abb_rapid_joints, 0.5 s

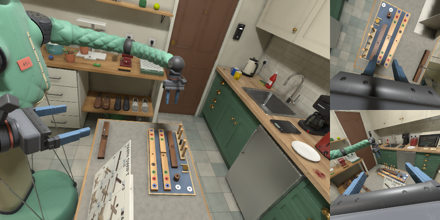R joints -28 52 58 143 -69 53 -22, 464 -419 530, 70 69 -18, 71 -71 5, 110. L joints 76 36 -72 98 -95 84 -18, 823 62 326, 7 -29 -95, -98 -21 -1, 42. Torso joints 848. Camera 613 -803 872, 17 81 -57, 98 -6 21
T_ROB_R: MoveAbsJ [-28.0,51.8,57.5,143.4,-69.5,52.9,-22.2], vmax, fine, tool0;
T_ROB_R: g_MoveTo 110.0;
T_ROB_L: MoveAbsJ [76.1,35.8,-71.8,98.2,-95.4,84.2,-18.3], vmax, fine, tool0;
T_ROB_L: g_MoveTo 41.6;
Set_torso [847.7];

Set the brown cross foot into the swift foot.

T_ROB_R: MoveAbsJ [-28.0,51.8,57.6,143.6,-69.5,52.9,-22.1], vmax, fine, tool0;
T_ROB_L: MoveAbsJ [75.6,26.6,-80.5,84.2,-101.8,87.9,-28.9], vmax, fine, tool0;
